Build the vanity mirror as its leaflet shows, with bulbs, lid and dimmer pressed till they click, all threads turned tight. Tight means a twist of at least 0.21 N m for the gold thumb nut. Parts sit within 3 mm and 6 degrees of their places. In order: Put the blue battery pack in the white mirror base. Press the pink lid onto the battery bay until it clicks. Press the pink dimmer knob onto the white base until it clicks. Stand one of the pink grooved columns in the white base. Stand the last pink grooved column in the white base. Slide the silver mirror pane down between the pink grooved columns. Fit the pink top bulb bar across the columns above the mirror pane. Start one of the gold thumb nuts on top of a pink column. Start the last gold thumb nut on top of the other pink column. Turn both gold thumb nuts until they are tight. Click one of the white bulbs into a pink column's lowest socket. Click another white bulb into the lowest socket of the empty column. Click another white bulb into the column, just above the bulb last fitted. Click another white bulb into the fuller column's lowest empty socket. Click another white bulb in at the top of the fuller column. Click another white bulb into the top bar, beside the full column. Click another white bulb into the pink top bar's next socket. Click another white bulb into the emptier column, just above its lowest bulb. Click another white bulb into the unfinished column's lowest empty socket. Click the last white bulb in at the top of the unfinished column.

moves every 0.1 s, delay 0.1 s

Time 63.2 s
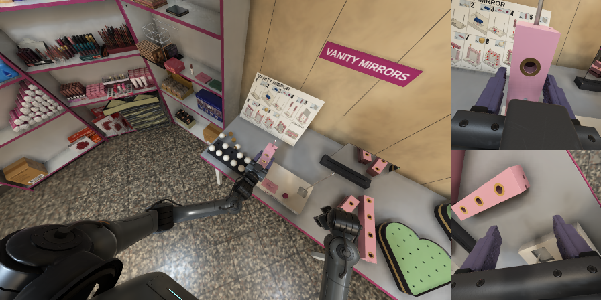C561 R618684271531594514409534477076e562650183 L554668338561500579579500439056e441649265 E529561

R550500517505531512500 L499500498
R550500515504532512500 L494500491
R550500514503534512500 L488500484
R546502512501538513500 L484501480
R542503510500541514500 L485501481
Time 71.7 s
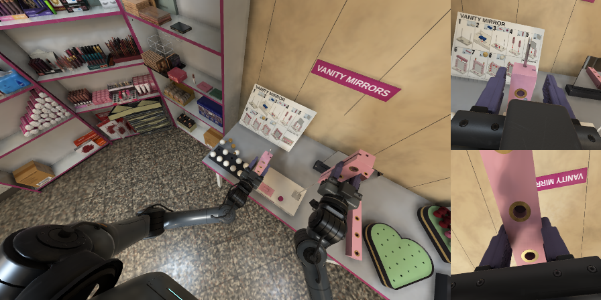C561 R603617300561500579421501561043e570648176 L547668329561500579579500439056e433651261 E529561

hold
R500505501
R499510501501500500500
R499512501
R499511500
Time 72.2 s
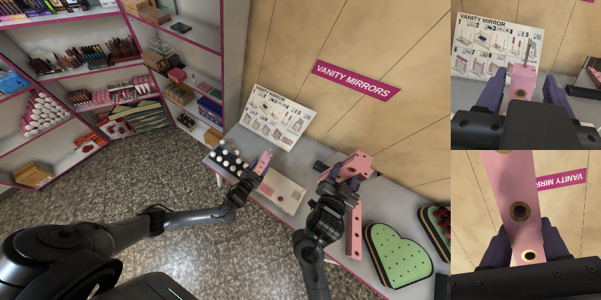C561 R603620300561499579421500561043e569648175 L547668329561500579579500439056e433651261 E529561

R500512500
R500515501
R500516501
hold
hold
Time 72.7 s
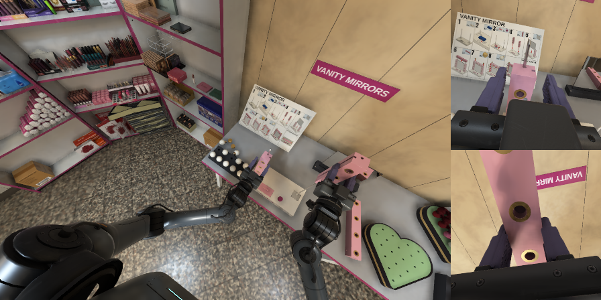C561 R603620300561497579421500561043e569648174 L547668329561500579579500439056e433651261 E529561

R500511502
R500507502
R500503501
R500499500
R500498500
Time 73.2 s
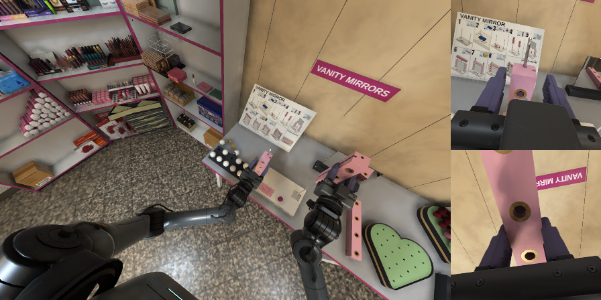C561 R603620300561499579421500561043e569648175 L547667329561500579579500439056e433651261 E529561

hold
hold
hold
hold
hold
R500505500
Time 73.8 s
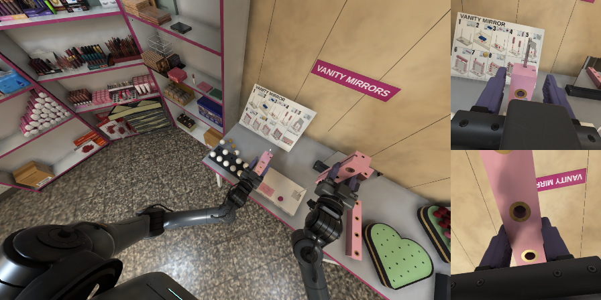C561 R603620300561500579421500561043e569648176 L547667329561500579579500439056e433651261 E529561

R499510500
R499511499
R500508500
R501505500
hold
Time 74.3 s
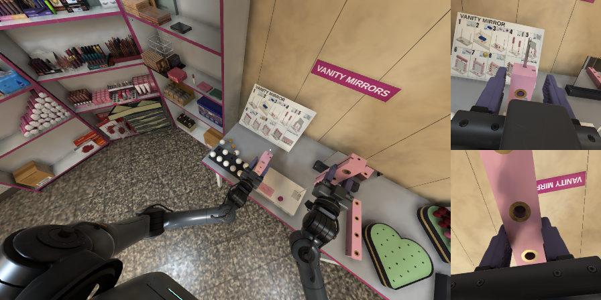C561 R603624300561499579421500561043e568648174 L547668329561500579579500439056e433651261 E529561

hold
hold
R500518500
R500537500
R499546500
R500546500e497501495
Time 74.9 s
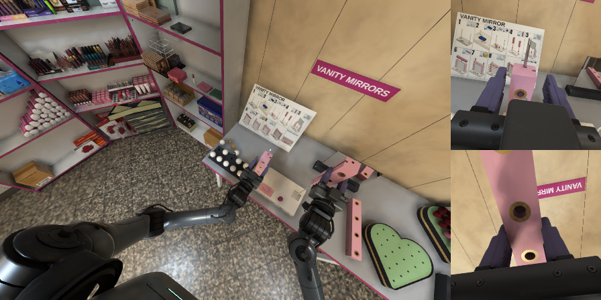C561 R603637300561499579421500561043e566649171 L547668329561500579579500439056e433651261 E529561

R500548500
R501548500
R500548500
R500548500
R500548500
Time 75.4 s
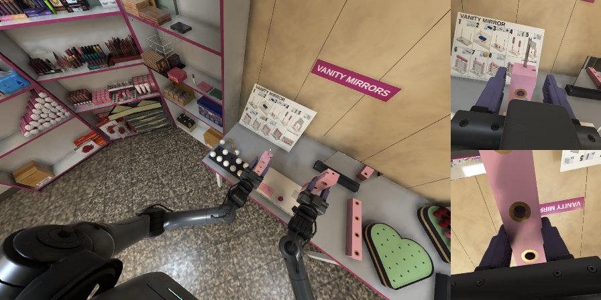C561 R603661300561499579421500561043e562650172 L547667329561500579579500439056e433651261 E529561

R500547500
R500544500
R500539500
R500526500
R500512500
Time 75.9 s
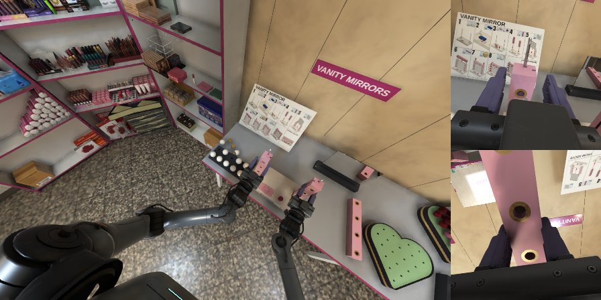C561 R603685300561499579421500561043e556652179 L547667329561500579579500439056e433651261 E529561

hold
hold
hold
R500500500
L498500502
R501502500 L483500510
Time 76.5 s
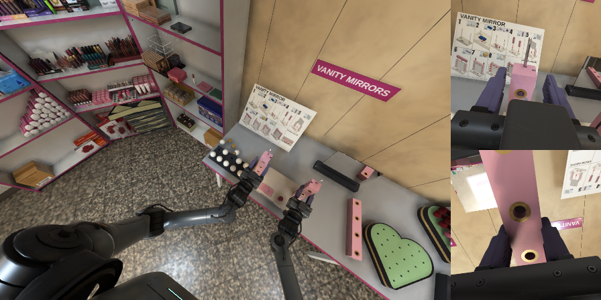C561 R603687300561499579421500561043e556652179 L547667329561500579579500439056e433651261 E529561

R501503500500500500513 L468500518
L460501522
L463500521
L478499513
hold
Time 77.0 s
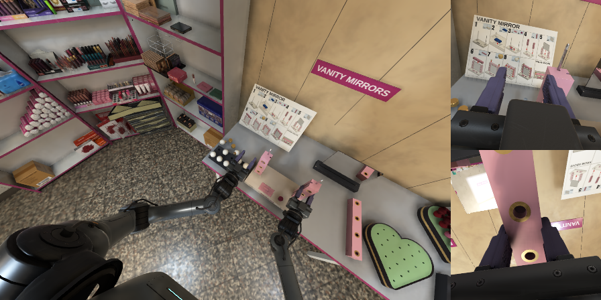C561 R603688300561500579421500561056e556652179 L530667339561500579579500439056e417648265 E529561

R501500500
R499501499
R493501492e502499492 L499500500
R487500484e500499483
R485500479
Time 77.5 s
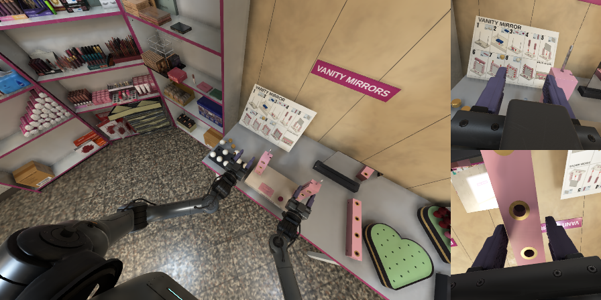C561 R600688297561500579421500561056e556652176 L530667339561500579579500439056e417648265 E529561

R483498481500500502490
R476488490500497510500
R470476501500495519500
R473466511499496523500
R480461519499497524500
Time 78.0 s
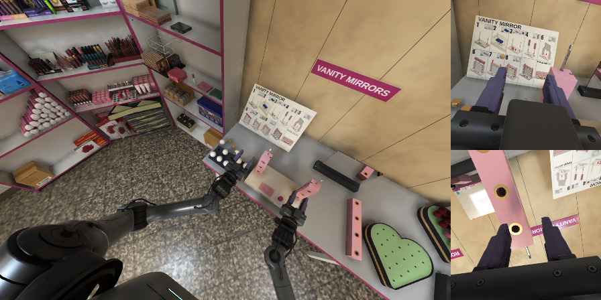C561 R587678294556515582420481557046e554651164 L530667339561500579579500439056e417648265 E529561

R487459523500498523500
R491458524500500522500
R493458524499501522500e497503526
R494458524499501522500e497502532
R496457522499502521500e494502538
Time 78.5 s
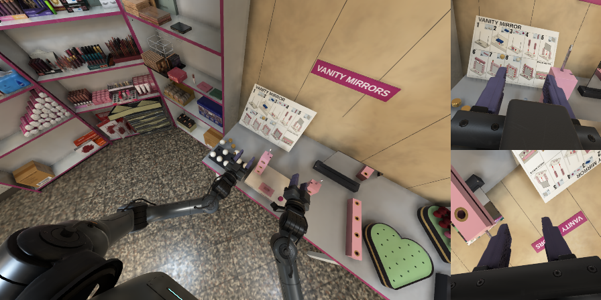C561 R582653308543539581438447558046e552652175 L530668339561500579579500439056e417648265 E529561

R495457521499503521500e491501543
R495456518499504521500
R495454516499504521500
R492453512498505521500
R489453507498505521500
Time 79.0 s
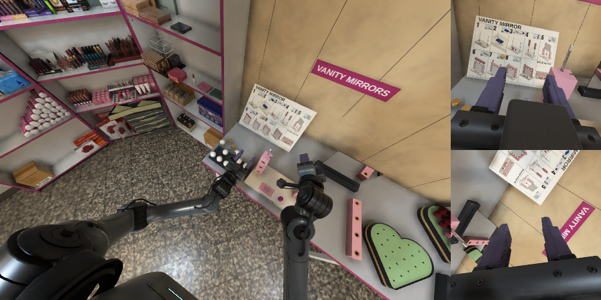C561 R579630316532554578465430563046e551649201 L529667339561500579579500439056e417648265 E529561

R488457501499504519500
R488464496499504516500
R492479496498503510500
hold
hold
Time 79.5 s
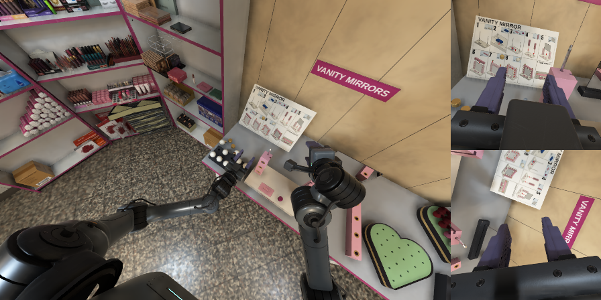C561 R574614315523562575486426566046e567640214 L530667339561500579579500439056e417648265 E529561

hold
hold
hold
B503498503
B513491513
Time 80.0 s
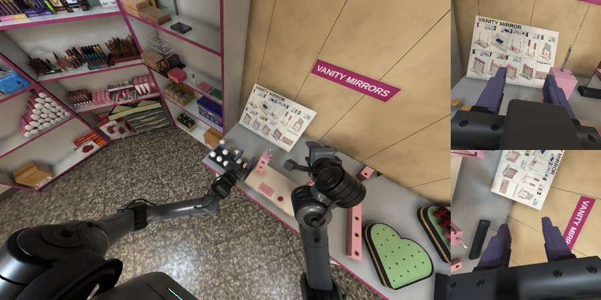C561 R574615315522562575486426566046e567640214 L529668339561500579579500439056e417648265 E529561

B526483527
B537476540
B544472547
B546471548
B543474545
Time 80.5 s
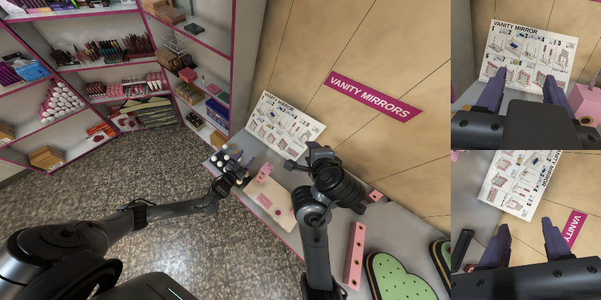C561 R574615315523562575486426566046e567641214 L530667339561500579579500439056e417648265 E529561

B535478537
B524485525
B510493511
hold
hold
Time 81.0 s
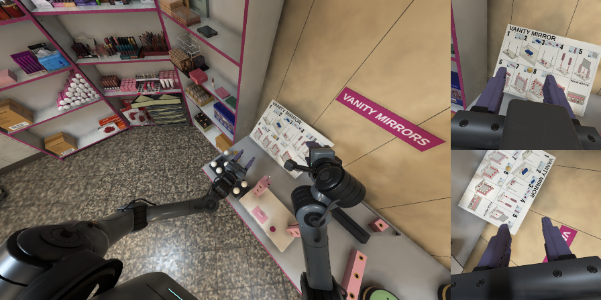C561 R574615315523562575486426566046e567641214 L530667339561500579579500439056e417648265 E529561

hold
hold
hold
hold
R518507503499506505500
R538515505499512511500
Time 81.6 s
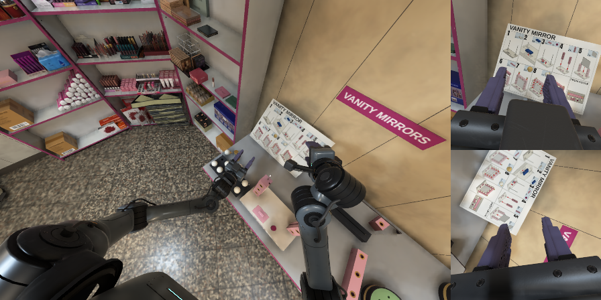C561 R575615315523562575487426566046e566641215 L530667339561500579579500439056e417648265 E529561

R547519506499515515500
R550521505498517517500
R551521502496517519500
R551521499495517520500
R550522494495516521500
